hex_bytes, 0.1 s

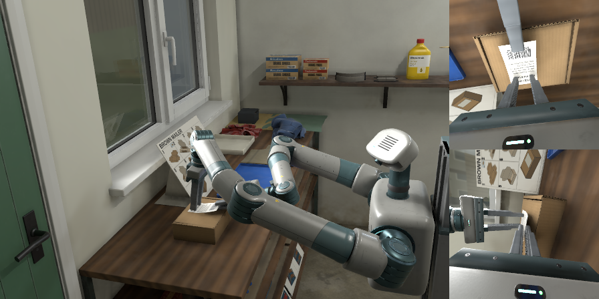R -59 736 1423, -91 27 30, 26 96 -9, 7. L -148 743 1453, -17 98 6, -32 0 -95, 32. Base. Camera 821, -2 34 94, 100 6 0

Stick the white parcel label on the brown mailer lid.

8147F879C800800800EF77E8800784800800800C00800800800
